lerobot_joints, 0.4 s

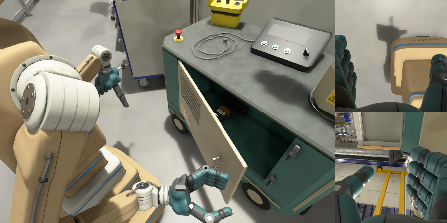R joints -40 2 107 -111 -48 39, 238 -513 605, 60 -80 0, 80 60 0, 69, tips 0 -49 180, 43 46 183, 14 46 183, -14 46 183, -43 46 183. L joints 8 3 110 4 -115 94, 390 242 520, -7 0 -100, 0 -100 0, 156, tips 0 97 180, 43 -93 183, 14 -93 183, -14 -93 183, -43 -93 183. Torso joints 309. Camera -22 -551 1303, 48 45 -75, 62 -78 -7
{"right_j1.pos": -40.0, "right_j2.pos": 2.5, "right_j3.pos": 106.8, "right_j4.pos": -110.8, "right_j5.pos": -47.7, "right_j6.pos": 38.9, "right_grip.pos": 44, "right_thumb_x.pos": 0.0, "right_thumb_y.pos": -48.6, "right_thumb_z.pos": 180.5, "right_index_x.pos": 42.7, "right_index_y.pos": 45.9, "right_index_z.pos": 183.4, "right_middle_x.pos": 14.2, "right_middle_y.pos": 45.9, "right_middle_z.pos": 183.4, "right_ring_x.pos": -14.2, "right_ring_y.pos": 45.9, "right_ring_z.pos": 183.4, "right_little_x.pos": -42.7, "right_little_y.pos": 45.9, "right_little_z.pos": 183.4, "left_j1.pos": 8.2, "left_j2.pos": 3.3, "left_j3.pos": 110.0, "left_j4.pos": 3.6, "left_j5.pos": -115.3, "left_j6.pos": 93.7, "left_grip.pos": 100, "left_thumb_x.pos": 0.0, "left_thumb_y.pos": 96.6, "left_thumb_z.pos": 180.2, "left_index_x.pos": 42.7, "left_index_y.pos": -93.4, "left_index_z.pos": 183.4, "left_middle_x.pos": 14.2, "left_middle_y.pos": -93.4, "left_middle_z.pos": 183.4, "left_ring_x.pos": -14.2, "left_ring_y.pos": -93.4, "left_ring_z.pos": 183.4, "left_little_x.pos": -42.7, "left_little_y.pos": -93.4, "left_little_z.pos": 183.4, "t1.pos": 309.1}

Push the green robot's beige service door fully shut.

{"right_j1.pos": -38.2, "right_j2.pos": 4.1, "right_j3.pos": 105.9, "right_j4.pos": -109.6, "right_j5.pos": -47.0, "right_j6.pos": 38.2, "right_grip.pos": 44, "right_thumb_x.pos": 0.0, "right_thumb_y.pos": -49.2, "right_thumb_z.pos": 180.5, "right_index_x.pos": 42.7, "right_index_y.pos": 46.3, "right_index_z.pos": 183.5, "right_middle_x.pos": 14.2, "right_middle_y.pos": 46.3, "right_middle_z.pos": 183.5, "right_ring_x.pos": -14.2, "right_ring_y.pos": 46.3, "right_ring_z.pos": 183.5, "right_little_x.pos": -42.7, "right_little_y.pos": 46.3, "right_little_z.pos": 183.5, "left_j1.pos": 8.2, "left_j2.pos": 3.2, "left_j3.pos": 109.6, "left_j4.pos": 3.6, "left_j5.pos": -115.0, "left_j6.pos": 93.6, "left_grip.pos": 100, "left_thumb_x.pos": 0.0, "left_thumb_y.pos": 96.6, "left_thumb_z.pos": 180.2, "left_index_x.pos": 42.7, "left_index_y.pos": -93.4, "left_index_z.pos": 183.4, "left_middle_x.pos": 14.2, "left_middle_y.pos": -93.4, "left_middle_z.pos": 183.4, "left_ring_x.pos": -14.2, "left_ring_y.pos": -93.4, "left_ring_z.pos": 183.4, "left_little_x.pos": -42.7, "left_little_y.pos": -93.4, "left_little_z.pos": 183.4, "t1.pos": 309.7}
